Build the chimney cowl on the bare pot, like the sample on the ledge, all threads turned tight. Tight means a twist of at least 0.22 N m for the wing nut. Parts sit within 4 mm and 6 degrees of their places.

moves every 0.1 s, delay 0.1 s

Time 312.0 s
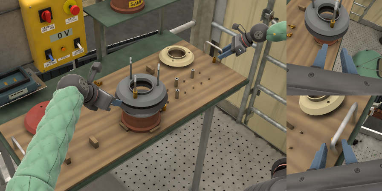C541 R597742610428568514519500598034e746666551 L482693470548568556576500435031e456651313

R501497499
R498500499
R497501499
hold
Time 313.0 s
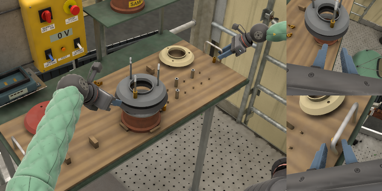C541 R597742610428568514519500598034e746666551 L482693470548568556576500435031e456651313

R501497499e494495503
R498500499e491495505
Re492500505
hold
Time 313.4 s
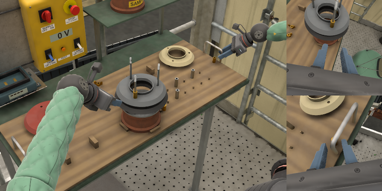C541 R597742610428568514519500598034e746665551 L482693470548568556576500435031e456652313

R501500499
hold
hold
R502496498
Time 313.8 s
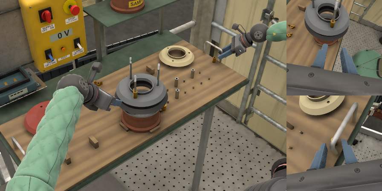C541 R597742610428568514519500598034e746665551 L482693471548568556576500435031e456651313

R503495498
R501497499
R498501499
hold
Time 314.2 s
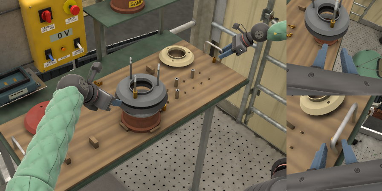C541 R597741610428568514519500598034e746665550 L482693470548568556576500435031e456651313

hold
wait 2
R500498499
hold
R502497499
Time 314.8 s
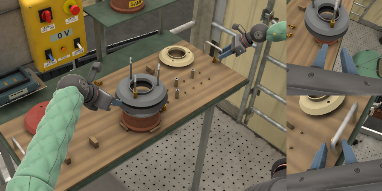C541 R597742610428568514519500598034e746665551 L482693470548568556576500435031e456651313

R503496498
R501497498
R498500499
hold
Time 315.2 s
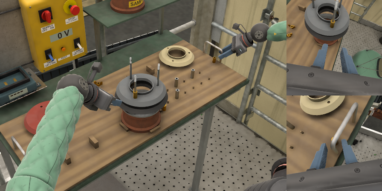C541 R597742610428568514519500598034e746666550 L482693470548568556576500435031e456651313

hold
hold
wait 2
R502497499
R503496500
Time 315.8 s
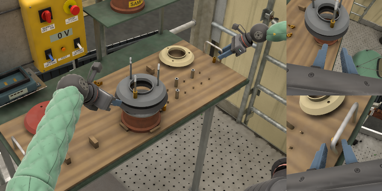C541 R597742610428568514519500598034e746666551 L482693470548568556576500435031e456651313

R501497500
R498500500
hold
hold
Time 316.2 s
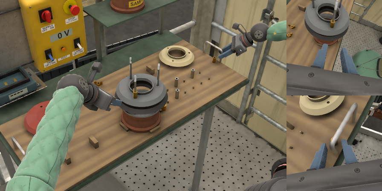C541 R597742610428568514519500598034e746666551 L482693470548568556576500435031e456651313

hold
hold
hold
R502497499
R503496499
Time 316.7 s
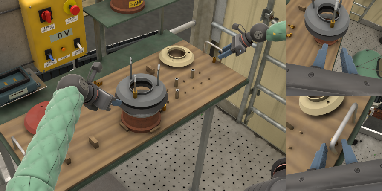C541 R597742610428568514519500598034e746666551 L482693470548568556576500435031e456651313

R501497499
R498500499
hold
hold
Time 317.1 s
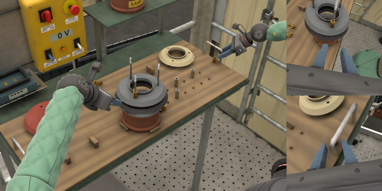C541 R597742610428568514519500598034e746666551 L482693470548568556576500435031e456651313

hold
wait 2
R502497498
R503496497
R501497498
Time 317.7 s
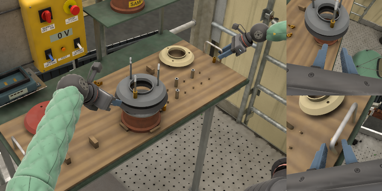C541 R597742610428568514519500598034e746666551 L482693471548568556576500435031e456651313

R498500499
R497501499
hold
hold
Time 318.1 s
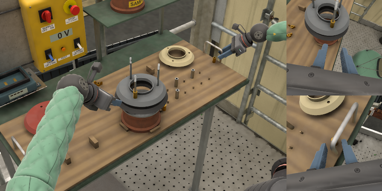C541 R597742610428568514519500598034e746666551 L482693470548568556576500435031e456651313

hold
hold
R502496499
R503495499
R501497499
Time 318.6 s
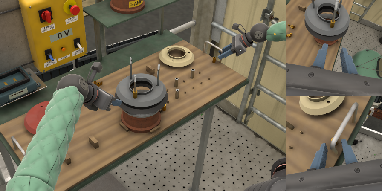C541 R597742610428568514519500598034e746666551 L482693471548568556576500435031e456651313

R498500499
R498501499
hold
hold
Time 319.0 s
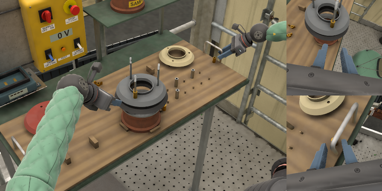C541 R597742610428568514519500598034e746666551 L482693471548568556576500435031e456651313

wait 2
R502496499
R503495498
R501498499
R498501499
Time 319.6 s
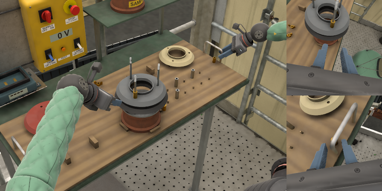C541 R598741610428568514519500598034e747666550 L482693471548568556576500435031e456651313

hold
hold
R500498499
hold
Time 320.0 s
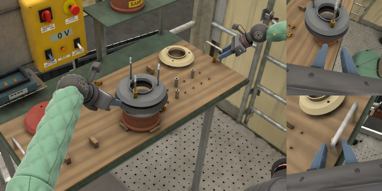C541 R597742610428568514519500598034e746666551 L482693471548568556576500435031e456651313

hold
R502496499
R503495499
R501497499
R498500499
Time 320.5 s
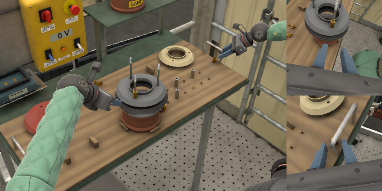C541 R598741610428568514519500598034e746666550 L482693471548568556576500435031e456651313

hold
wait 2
R500498499
hold
R502497499
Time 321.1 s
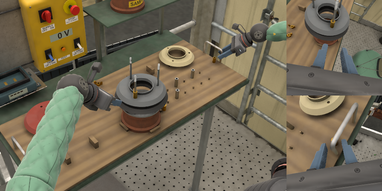C541 R597742610428568514519500598034e746666551 L482693470548568556576500435031e456651313

R503496498
R501498498
R498500499
hold
